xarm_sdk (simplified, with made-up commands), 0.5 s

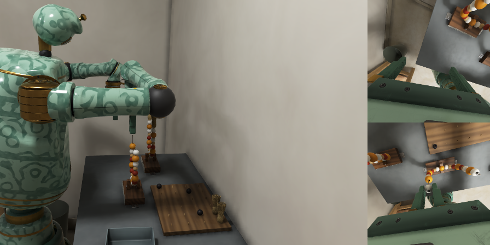R 379 1 235, 0 0 -100, -12 -99 0, 19. L 360 333 215, 0 -1 -100, 1 -100 1, 110. Base. Camera 123 -1173 583, 35 90 -25, 94 -35 6
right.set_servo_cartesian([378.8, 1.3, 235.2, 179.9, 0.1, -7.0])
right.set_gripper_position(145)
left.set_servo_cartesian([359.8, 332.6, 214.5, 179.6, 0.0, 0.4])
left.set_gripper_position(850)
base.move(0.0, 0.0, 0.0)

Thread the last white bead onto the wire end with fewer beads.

right.set_servo_cartesian([378.7, 1.7, 224.9, 179.9, 0.0, -7.0])
right.set_gripper_position(0)
left.set_servo_cartesian([359.9, 332.4, 214.6, 179.6, 0.0, 0.4])
base.move(0.0, 0.1, 0.0)
